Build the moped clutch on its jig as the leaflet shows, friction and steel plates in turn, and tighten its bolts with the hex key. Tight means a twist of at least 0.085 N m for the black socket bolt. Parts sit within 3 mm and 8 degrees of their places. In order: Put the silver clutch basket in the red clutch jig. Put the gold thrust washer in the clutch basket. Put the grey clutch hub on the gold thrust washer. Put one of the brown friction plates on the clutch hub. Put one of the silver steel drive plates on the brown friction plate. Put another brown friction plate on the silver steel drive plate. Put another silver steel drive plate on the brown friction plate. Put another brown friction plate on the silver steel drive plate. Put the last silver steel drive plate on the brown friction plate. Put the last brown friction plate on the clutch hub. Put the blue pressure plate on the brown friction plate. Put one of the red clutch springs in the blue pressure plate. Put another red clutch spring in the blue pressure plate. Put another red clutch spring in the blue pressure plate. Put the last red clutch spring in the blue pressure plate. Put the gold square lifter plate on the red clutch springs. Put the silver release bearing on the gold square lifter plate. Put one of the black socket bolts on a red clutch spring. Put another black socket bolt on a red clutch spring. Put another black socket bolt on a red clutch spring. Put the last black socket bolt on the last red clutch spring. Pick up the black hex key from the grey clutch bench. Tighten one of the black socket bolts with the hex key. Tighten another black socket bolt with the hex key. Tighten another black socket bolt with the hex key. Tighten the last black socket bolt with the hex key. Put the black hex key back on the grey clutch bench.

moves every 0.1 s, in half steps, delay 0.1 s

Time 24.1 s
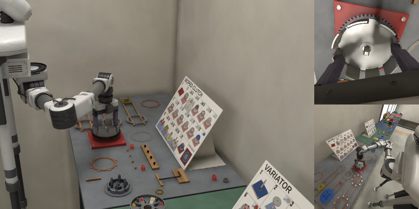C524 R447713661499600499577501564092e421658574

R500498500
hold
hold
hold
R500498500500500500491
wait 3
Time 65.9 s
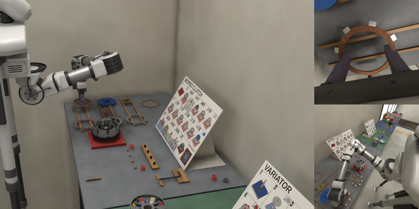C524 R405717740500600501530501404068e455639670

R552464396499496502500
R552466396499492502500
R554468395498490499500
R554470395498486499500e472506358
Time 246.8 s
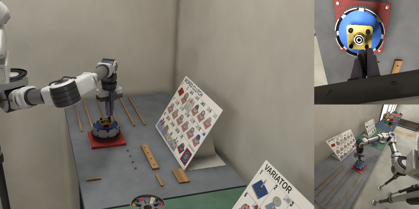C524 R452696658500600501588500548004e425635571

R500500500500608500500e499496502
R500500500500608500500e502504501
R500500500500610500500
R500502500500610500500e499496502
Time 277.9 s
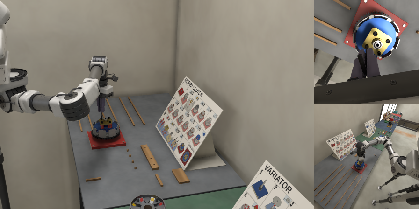C524 R441694665500600500591501458004e432649575

R499500502500382500500e499496497
R498500499500382500500e501506498
R498500499500380500500e497494496
R500500500500380500500
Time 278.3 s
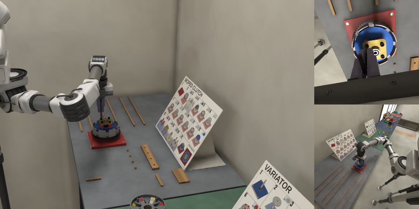C524 R441694664500600500590500543004e432650575

R501500498500382500500e502510501
R501500498500382500500e498496499
R498500499500382500500
R498500499500382500500e498494499
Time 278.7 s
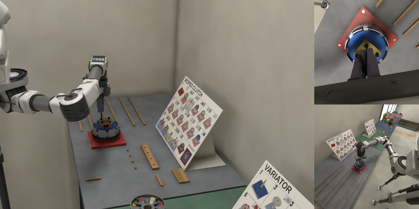C524 R441694664500600500525500597004e432650575

R501500498500380500500e498496499
R501498498500380500500e500504500
R501500498500390500500e497492501
R500500500500430500500
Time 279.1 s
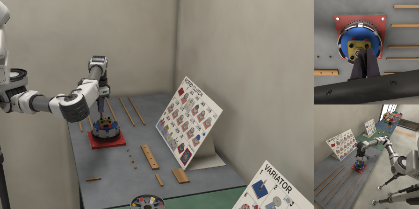C524 R441694664500600501441499581004e432650574

hold
R500500500500496500500
hold
hold
R500502500
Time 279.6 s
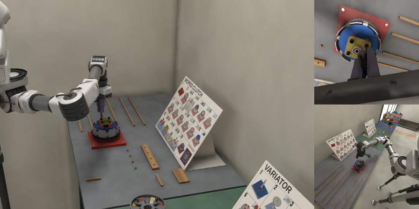C524 R441694664500600501426499567004e431649574

R500504500
R500506500
R500506500500506500500
R500506500500544500500e496482500
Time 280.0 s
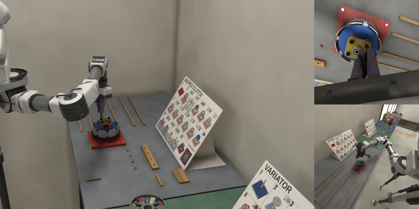C524 R441695664500600501426499567004e431649574

R500504500500586500500
R500500500500606500500
R500500500500610500500
R500500500500610500500
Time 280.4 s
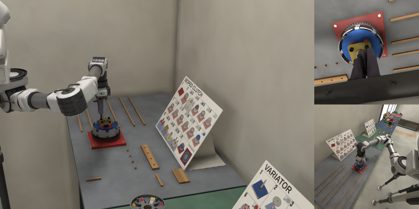C524 R441696664500600501479499598004e430644574

R502500501498610499500
R502500501500610500500e485452504
R502500501500610500500e488462503
R500500500500608500500e497492501
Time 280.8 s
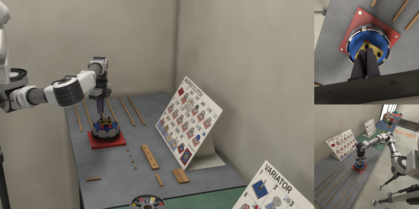C524 R441696664499600501557500582004e428636574

R502500501498608499500
R502500501498610499500e503504499
R500500500501610498500
R502500501501610498500e501504498
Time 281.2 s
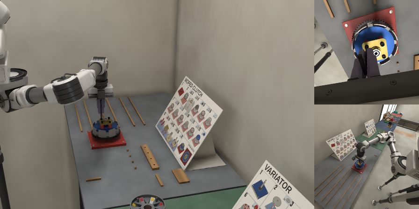C524 R441696665499600500599501515004e427634575

R502500501500610500500e502504501
R502500501500608500500e499498502
R501500498500608500500e500502500
R501500498501610498500e496494498
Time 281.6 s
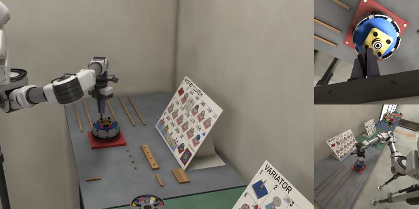C524 R441696664500600500579501439004e427634575

R500500500500610500500e502504501
R500500500500610500500e501500503
R500500500500610500500e500500500
R501500498500610500500e500500500
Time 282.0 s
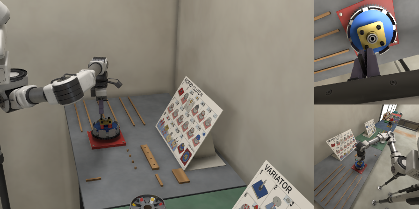C524 R441696664500600500509500400004e427634574

R501500498500610500500e497494501
R500500500500610500500e500502500
R500500500498610499500
R500500500500610500500e489472504
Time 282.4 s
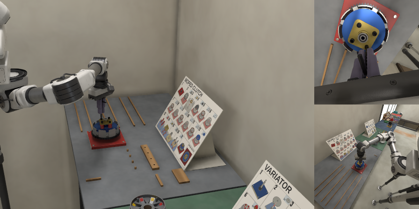C524 R441696664500600500434500425004e427634574

R500500500501602498500
R500500500501564498500
hold
R500500500500504500500
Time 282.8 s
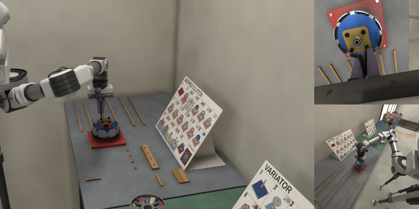C524 R441696664500600500403500474004e424627575

hold
hold
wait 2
R502494501e505510498
R502490501500492500500e512528494
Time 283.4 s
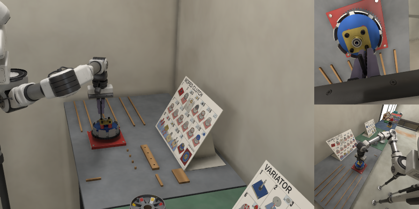C524 R441696664500600500403500475004e424627575

R502492501500456500500e519548493
R500498500500416500500e519554493
R500502500500392500500
R500500500500384500500
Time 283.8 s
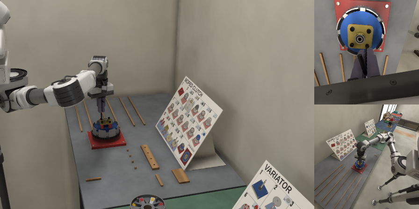C524 R441695664500600500422500437004e427636574

R499500502500382500500e508522502
R501500503500382500500
R499500502500382500500
R499500502500382500500
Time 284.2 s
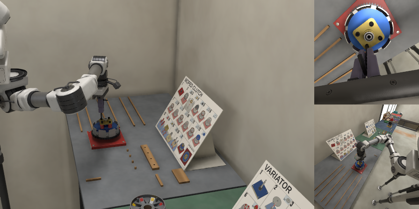C524 R442694664500600500498500400004e430642574

R500500500500382500500e512540503
R500500500500382500500
R499502502500382500500e505518503
R497500501500382500500e498492499
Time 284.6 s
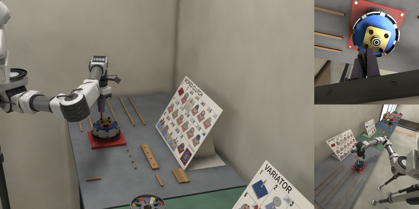C524 R441695664500600501576501435004e432650575

R497498501500380500500e497486501
R498500499500380500500
R500502500500382500500e500502500
R500500500500382500500e500500500
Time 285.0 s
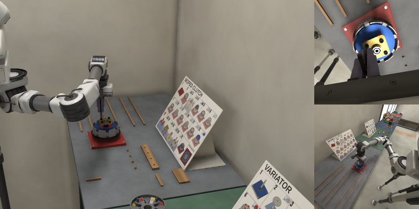C524 R441695665500600500598500517004e432650575

R498498499500382500500e500502500
R498500499499380502500e499496497
R501500498499380502500
R501500498500382500500e497494496
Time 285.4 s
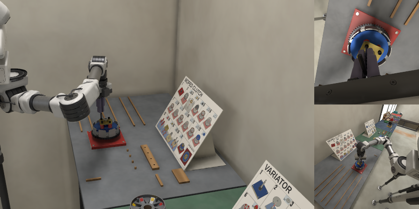C524 R441694664499600500549500587004e432650575

R500500500500382500500e497492496
R499500497500382500500e500504500
R501500498500380500500e497496496
R501500498500384500500
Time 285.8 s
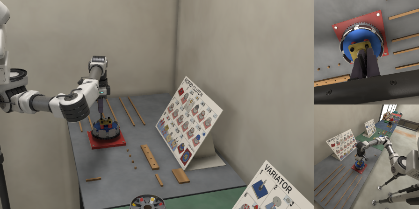C524 R441695664500600500464500593004e432650575

R500500500500420500500
hold
R500500500500494500500
hold
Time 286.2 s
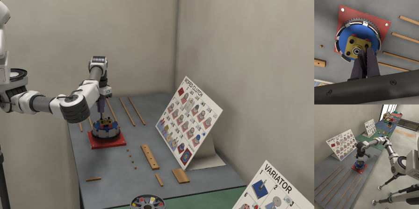C524 R441695664500600500426499567004e432651575

hold
hold
R500502500
R500504500
R500506500500502500500
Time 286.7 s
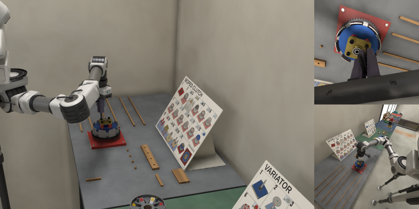C524 R441695664500600500426500567004e432651574

R500506500500536500500e496482500
R500502500500580500500
R500500500500604500500
R500500500500608500500
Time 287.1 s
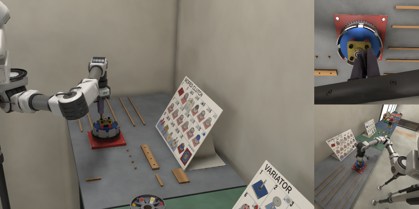C524 R441696664500600500457499590004e431648574

R500500500500608500500
R500500500500610500500
R500500500500610500500
R500500500500608500500
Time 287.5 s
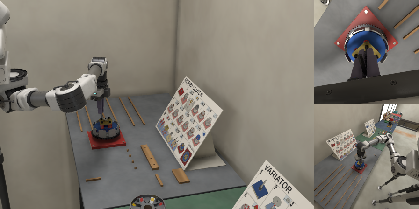C524 R441696664499600501536500593004e429641574

R500500500500608500500
R502500501498610499500e496478505
R502500501497610501500e500490504
R502500501500610500500e499494502
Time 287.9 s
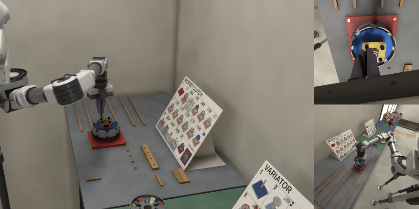C524 R441696664500600500592500539004e427634574

R500500500500610500500e501504498
R500500500500608500500
R501500498500608500500e500502500
R501500498500610500500e498498499
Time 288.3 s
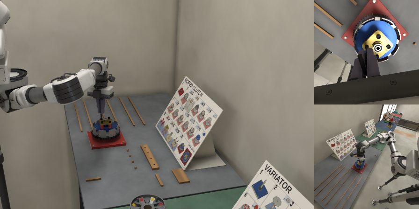C524 R441696664499600500592501460004e427633575

R500500500498610499500e502502501
R500500500498610499500e501500503
R501500498500608500500e503510499
R501500498500608500500e501504498
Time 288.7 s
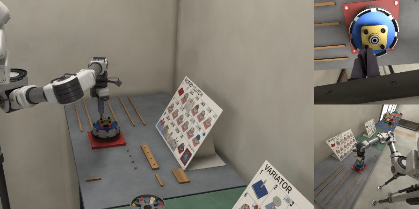C524 R441696664500600500533500406004e427634575

R501500498500610500500e500500500
R500500500498610499500e501500498
R500500500500610500500e497492501
R500500500500610500500e501504498
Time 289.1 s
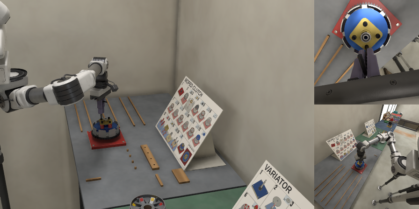C524 R441696664500600500455500411004e427634574

R501500498500610500500
R500500500498606499500e491474500
R500500500498572499500
R500500500500530500500
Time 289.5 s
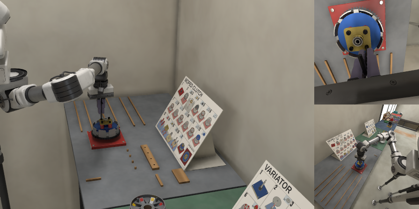C524 R441696664499600500405499468004e426632575

hold
R500500500501500498500
hold
hold
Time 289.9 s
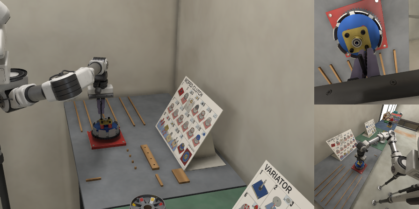C524 R441696664500600500403500474004e426630575

R501496498
R501492498500498500500
R502492501500460500500
R501496503500414500500
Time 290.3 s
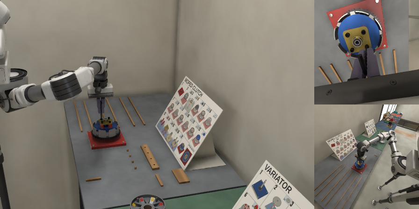C524 R441695664500600500405500470004e425630574

R499500502500388500500e519550498
R500500500498382499500
R500500500498382499500
R500500500500382500500
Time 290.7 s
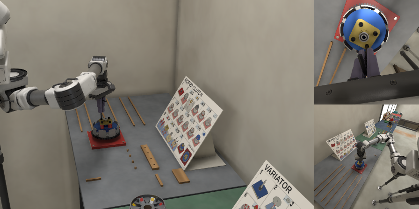C524 R441695664500600500457500410004e428638574

R501500503500382500500e514546502
R501500503500382500500
R499502502500382500500
R497500501500382500500
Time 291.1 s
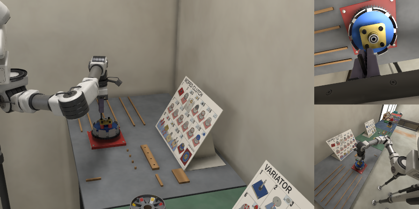C524 R442695664500600501541500409004e431647574

R497500501498380499500e502502501
R500500500498380499500
R500500500499382502500e498492499
R500500500499382502500e497492496
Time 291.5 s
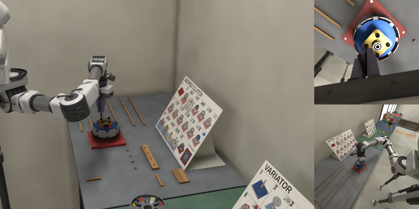C524 R441695664500600500597500475004e432650575

R498500499500382500500
R498500499500380500500e499502497
R498500499499380502500e498492499
R498498499499382502500
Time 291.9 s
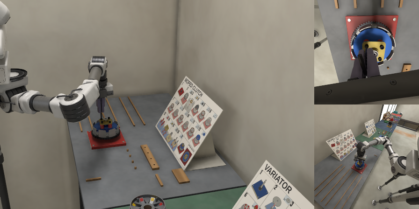C524 R441695664500600500581500559004e432650575

R498500499500382500500e498496499
R500500500500382500500
R501500498500380500500e501508498
R501500498500380500500e497492501
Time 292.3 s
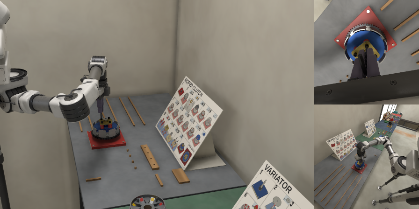C524 R441695664500600500507500600004e432650575

R501500498500382500500
R500500500500386500500e502508501
R502500501500420500500
R501500498498466499500e499492502
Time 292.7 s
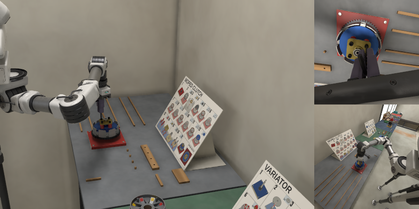C524 R441695664500600501430499572004e432651574

R500500500
hold
R500500500
R500502500
R498504499
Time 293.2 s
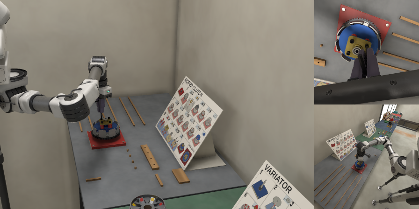C524 R441695664500600500425500566004e432650575

R497504501
R500506500500502500500
R500504500502538501500
R500502500502584501500
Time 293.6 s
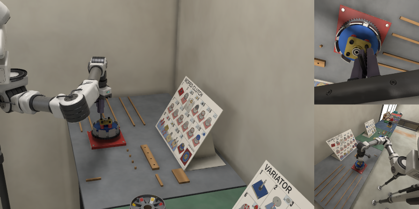C524 R441696664500600500426500567004e432650575

R499500502500610500500
R499500502499616502500
R500500500502618501500
R500500500500618500500
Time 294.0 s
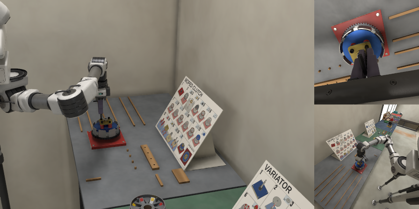C524 R441696664500600500489500599004e430645574

R499500502500616500500
R501500503500616500500e485450504
R500500500500616500500e486458502
R500500500500618500500e497490501
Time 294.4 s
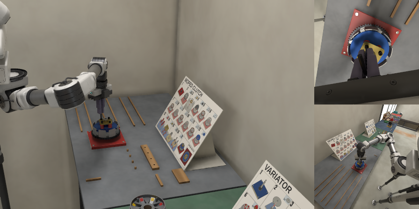C524 R441696664500600500569500573004e428636574

R500500500500618500500
R502500501500616500500e502504501
R500500500500616500500e500502500
R500500500500618500500e503510499
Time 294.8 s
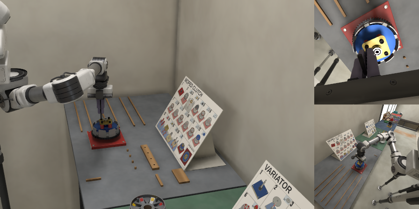C524 R441696664500600500600500494004e427633574

R500500500500618500500
R500500500500616500500e502502501
R501500498502616501500e499502497
R500500500502618501500e503508499
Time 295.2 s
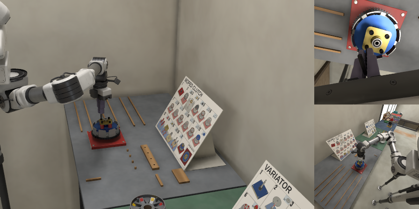C524 R441696664500600500560500420004e427633574

R500500500500618500500e502502501
R500500500499614502500e499494502
R500500500500582500500e500500500
R500500500500542500500
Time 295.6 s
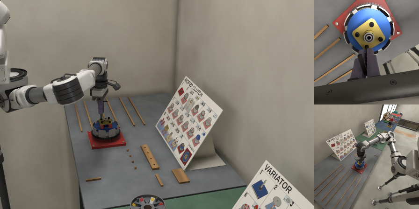C524 R441696664500600500479500402004e427633574

R500500500500518500500e504514500
R500500500500512500500
R500500500500512500500
R500500500500512500500
